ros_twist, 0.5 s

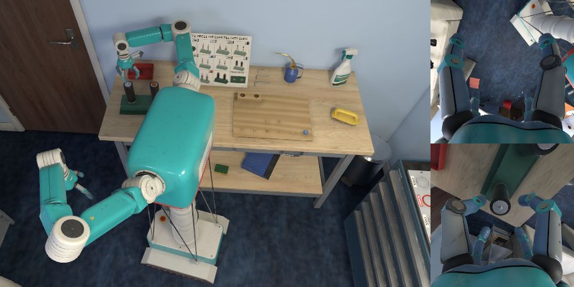R 411 -435 242, 0 1 -100, -1 100 1, 68, tips 0 -40 123, 41 0 123, 0 41 123, -40 0 123. L 292 308 391, 0 1 -100, 1 -100 -1, 126, tips 0 73 123, 73 0 123, 0 -73 123, -73 0 123. Base. Camera -327 734 1552, 12 -55 -83, -97 -26 3

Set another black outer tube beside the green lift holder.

right_twist: {linear: {x: 0.024, y: 0.012, z: -0.055}, angular: {x: 0.00, y: 0.01, z: -0.02}}
right_gripper: {position: 0.068}
right_thumb: {thumb_x: 0.000, thumb_y: 0.000, thumb_z: 0.000}
right_index: {index_x: 0.000, index_y: 0.000, index_z: 0.000}
right_middle: {middle_x: 0.000, middle_y: 0.000, middle_z: 0.000}
right_ring: {ring_x: 0.000, ring_y: 0.000, ring_z: 0.000}
left_twist: {linear: {x: 0.001, y: 0.000, z: 0.000}, angular: {x: 0.00, y: 0.00, z: 0.00}}
left_gripper: {position: 0.126}
left_thumb: {thumb_x: 0.000, thumb_y: 0.000, thumb_z: 0.000}
left_index: {index_x: 0.000, index_y: 0.000, index_z: 0.000}
left_middle: {middle_x: 0.000, middle_y: 0.000, middle_z: 0.000}
left_ring: {ring_x: 0.000, ring_y: 0.000, ring_z: 0.000}
cmd_vel: {linear: {x: 0.000, y: 0.000}, angular: {z: 0.000}}
